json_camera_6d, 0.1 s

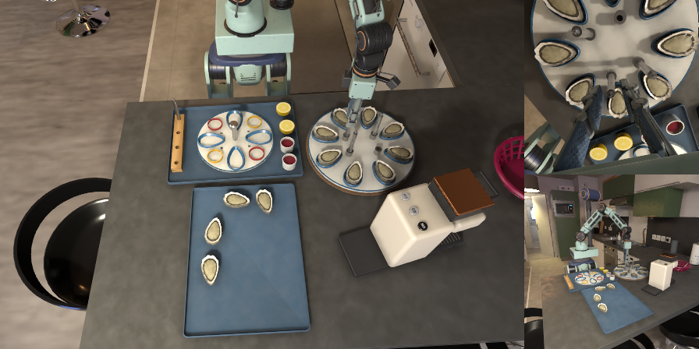R 269 -175 1112, 2 54 84, -14 84 -53, 30. Base. Camera 973, -1 -54 -84
{"arm": {"position": [0.269, -0.175, 1.112], "rotation": [0.990, 0.112, -0.090, -0.142, 0.837, -0.529], "gripper": 0.030}, "base": [0.000, 0.000, 0.000]}

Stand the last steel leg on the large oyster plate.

{"arm": {"position": [0.250, -0.197, 1.084], "rotation": [0.990, 0.113, -0.089, -0.143, 0.838, -0.527], "gripper": 0.035}, "base": [0.000, 0.000, 0.000]}
